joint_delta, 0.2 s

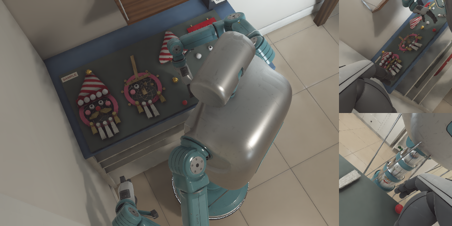R joints 46 44 -69 100 92 -86 -98, 302 -182 68, -1 0 -100, -83 55 1, 96, tips 15 -11 124, 24 104 125, 6 105 126. L joints -41 33 77 140 102 -98 -37, 180 410 281, 0 0 -100, -77 64 0, 96, tips 15 12 123, 21 -106 124, 4 -106 125. Torso joints 368. Base. Camera -78 497 1553, 23 -32 -92, -84 -55 -2

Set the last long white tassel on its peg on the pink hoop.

R450604513580505533479500t500500500i500500500m500500500 L500500500500499500500500
